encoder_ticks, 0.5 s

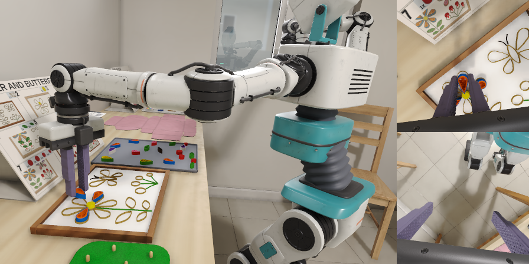R joints -16 138 44 123 -41 80 -125, 312 -203 273, 0 0 -100, 0 100 0, 128. L joints 119 104 -117 75 -97 90 -8, 261 699 46, 0 0 -100, 32 -95 0, 22. Torso joints 320. Base. Camera -318 856 370, 71 -65 -28, -65 -75 9
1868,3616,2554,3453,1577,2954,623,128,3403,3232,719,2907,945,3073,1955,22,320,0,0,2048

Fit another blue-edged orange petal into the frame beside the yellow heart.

1868,3616,2554,3453,1577,2954,623,128,3394,3230,700,2904,955,3046,1972,17,320,0,0,2048
